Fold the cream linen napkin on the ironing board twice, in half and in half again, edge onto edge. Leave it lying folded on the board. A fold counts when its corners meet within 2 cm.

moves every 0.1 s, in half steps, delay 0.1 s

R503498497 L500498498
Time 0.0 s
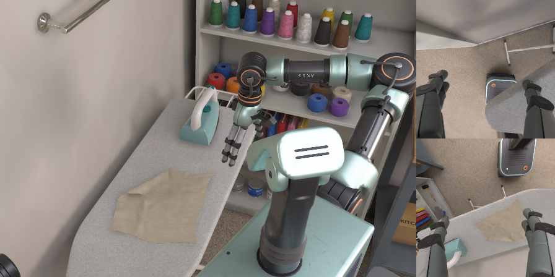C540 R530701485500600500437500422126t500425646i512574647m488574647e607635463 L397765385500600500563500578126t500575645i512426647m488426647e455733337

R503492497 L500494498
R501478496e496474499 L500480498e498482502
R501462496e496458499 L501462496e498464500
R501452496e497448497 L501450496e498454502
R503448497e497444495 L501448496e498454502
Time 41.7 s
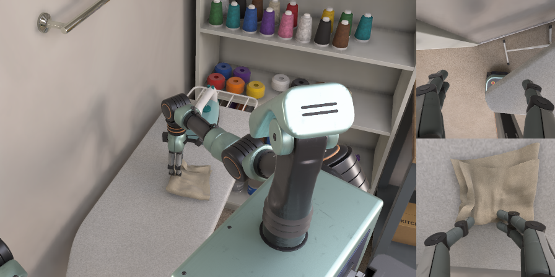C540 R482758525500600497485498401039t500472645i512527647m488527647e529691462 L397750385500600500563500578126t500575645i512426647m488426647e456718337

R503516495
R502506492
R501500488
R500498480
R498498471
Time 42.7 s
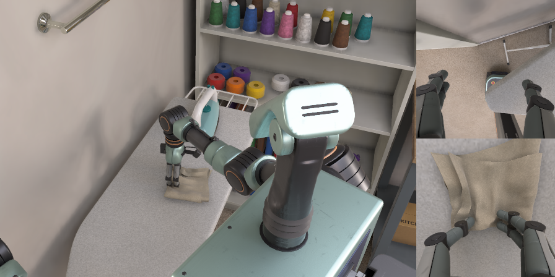C540 R481764518500600499484499401039t500472645i512527647m488527646e531699457 L397750385500600500563500578126t500575645i512426647m488426647e456717337

R503476495
R508464492
R519454480502500500500
R531454464
R539464451
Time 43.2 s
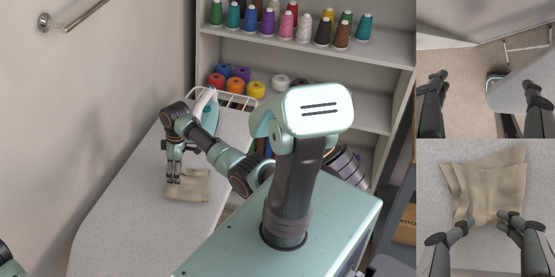C540 R482759516500600499484499401039t500472645i512527647m488527646e535703455 L397750385500600500563500578126t500575645i512426647m488426647e456717337

R544478448498500500500
R536490459
R523496472
R509498488498500500500
hold
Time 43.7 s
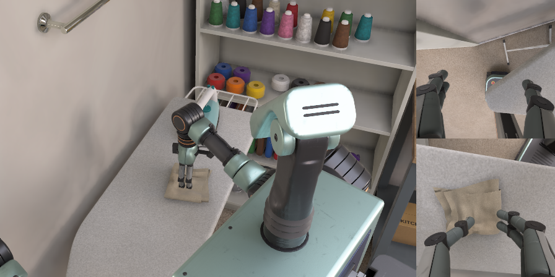C540 R491753505500600499485499401039t500472645i512527647m488527646e547712450 L397750385500600500563500578126t500575645i512426647m488426647e456717337

R500498498
hold
R506498501500502500500t500505500i500495500m500495500
R515498518500510500500
R527502535502520500500t500505500i500495500
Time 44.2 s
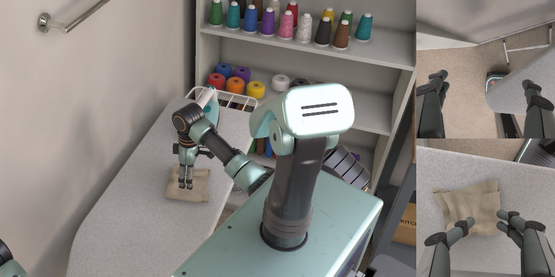C540 R492753504500600498484498401038t500472645i512527647m488527646e547712451 L397750385500600500563500578126t500575645i512426647m488426647e456717337

R536508551502536500500t500502500i500499500m500499500
R540518558500546500500t500506498i500495499m500495499
R531528546500536500500t500503499i500498499m500498499
R521534525500522500500t500507498i500494499m500494499
R508534508t500498501i500501501m500501501
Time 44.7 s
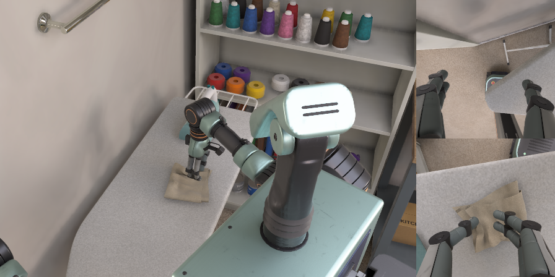C540 R500757517500600498455498411024t500480644i512520646m488520646e551707457 L397750385500600500563500578126t500575645i512426647m488426647e456717337

R502532500i500501501
R500522498
R502510500
R505502507
R508498512
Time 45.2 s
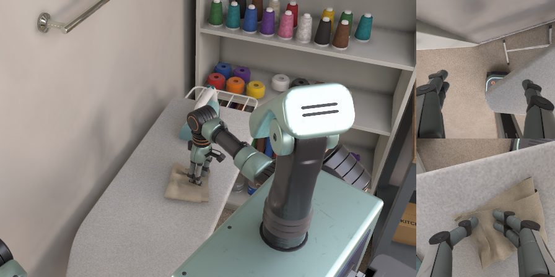C540 R501764519500600498452498412025t500479645i512520647m488521647e551707457 L397750385500600500563500578126t500575645i512426647m488426647e456717337

R511496517
R510498519
R509496516
R508496512
hold
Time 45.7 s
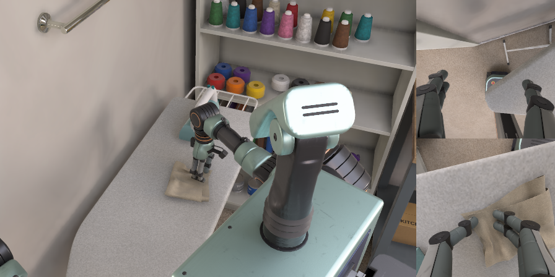C540 R503765524500600498452498412025t500478645i512520647m488521647e550705459 L397750385500600500563500578126t500575645i512426647m488426647e456717337

hold
R500496498
hold
R500498498t500497500i500503500m500503500
R502502498
R504504499m500502500
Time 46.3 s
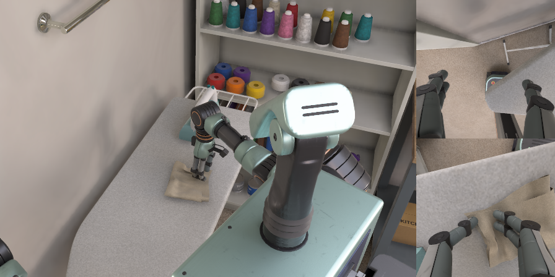C540 R504765525500600498452498412028t500477645i512522647m488522647e550704460 L397750385500600500563500578126t500575645i512426647m488426647e456717337

R504502499
R506502499
R506504499
Rt500498501
hold
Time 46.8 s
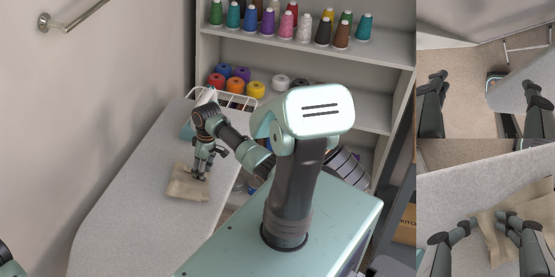C540 R504766525499600498452498412030t500477645i512523646m488524647e550704460 L397750385500600500563500578126t500575645i512426647m488426647e456717337

hold
R504496499t500497501
R504492499
R504482499t500497501
R503470497t500499500
R501460494t500501500
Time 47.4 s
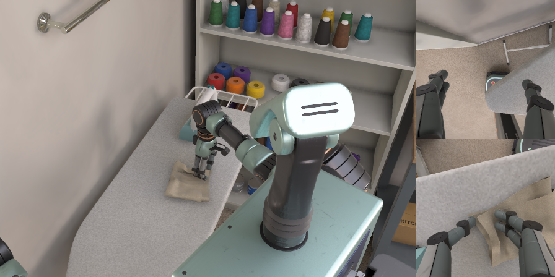C540 R505763526500600498452498412033t500474646i512524647m488524647e550704461 L397750385500600500563500578126t500575645i512426647m488426647e456717337

R500454490502500500500
R499442475504500501500
R499432457505500503500
R498440436507500508500
R499456422508500510500
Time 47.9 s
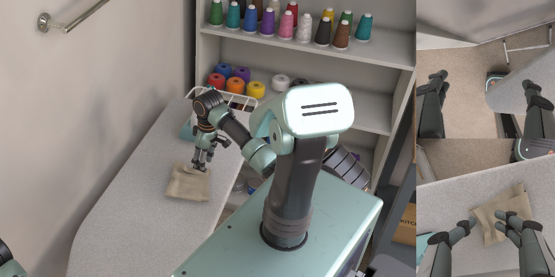C540 R505749519498600502452501412032t500475646i512524647m488524647e556706460 L397750385500600500563500578126t500575645i512426647m488426647e456717337

R498474418508500510500
R496486423506500510500
R496492442503500507500
R497496458501500504500
R499498477
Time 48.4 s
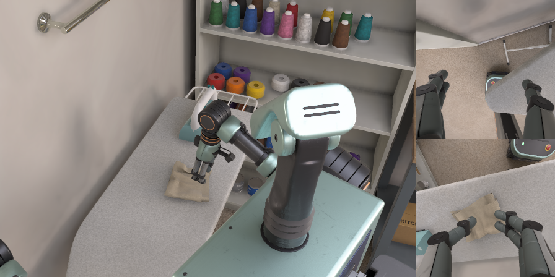C540 R504744501490599508452503412032t500475646i512524647m488524647e569713452 L397750385500600500563500578126t500575645i512426647m488426647e456717337

hold
hold
hold
hold
R486498515502498500500t500492500i500508500m500508500
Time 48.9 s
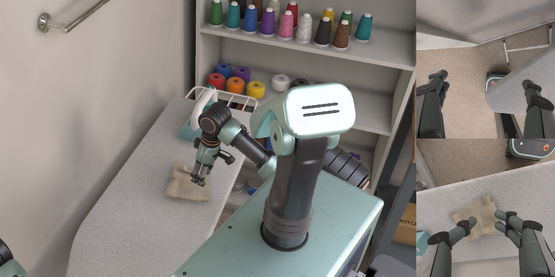C540 R504744500489599508452502412032t500475646i512524647m488524647e570713451 L397750385500600500563500578126t500575645i512426647m488426647e456717337

R469500538500494498500t500486500i500514500m500514500
R453504555498484491500
R445508566494476489500
R447510564492474488500
R453514557494476489500
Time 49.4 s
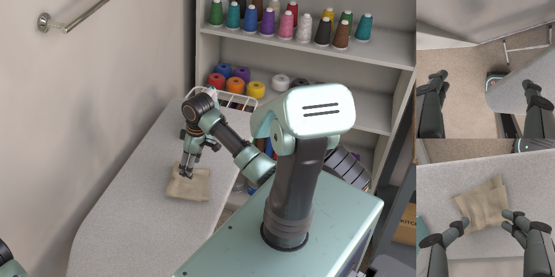C540 R493746513495600503464501407058t500462646i512536647m488537647e553710455 L397750385500600500563500578126t500575645i512426647m488426647e456717337

R458520550498478491500
R463528547501478496500
R469534538502482498500
R477542528504488499500
R488544516
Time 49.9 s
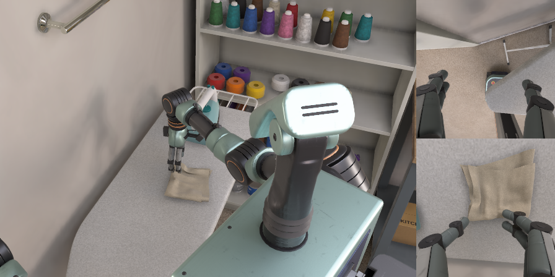C540 R483753525500600500481500402059t500461646i512537646m488537647e532694461 L397750385500600500563500578126t500575645i512426647m488426647e456718337

R495542505504498501500
R500532500
R503522497
R503514497
R503510497
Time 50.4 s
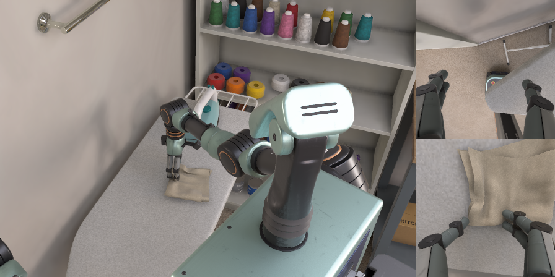C540 R481763528500600502484502401059t500461646i512537646m488537647e527688462 L397750385500600500563500578126t500575645i512426647m488426647e456718337

R503504497
hold
hold
hold
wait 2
R504496493
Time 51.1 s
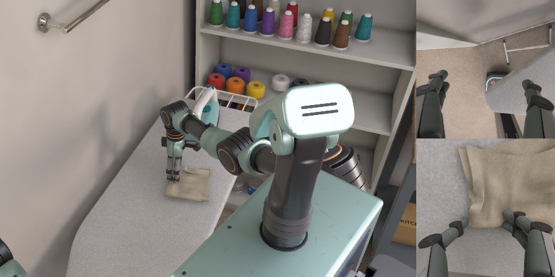C540 R481765528500600502484502401059t500461646i512537646m488537647e526687463 L397750385500600500563500578126t500575645i512426647m488426647e456718337

hold
hold
hold
R502496492506500499500t500506500i500494500m500494500
R501496488513500497500t500512500i500488500m500488500
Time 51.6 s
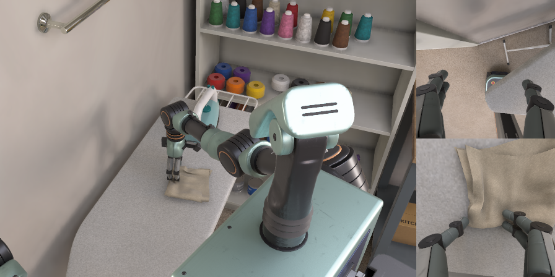C540 R481765527500600502484502401059t500461646i512537646m488537647e526688462 L397750385500600500563500578126t500575645i512426647m488426647e456718337

R502496484513500497500t500512500i500488500m500488500
R501494486511500498500t500502500i500499500m500499500
R501496488508500500500t500508498i500495499m500494499
R500498490506500499500t500513496i500491498m500490498
R500498490504500499500t500517495i500487497m500486497
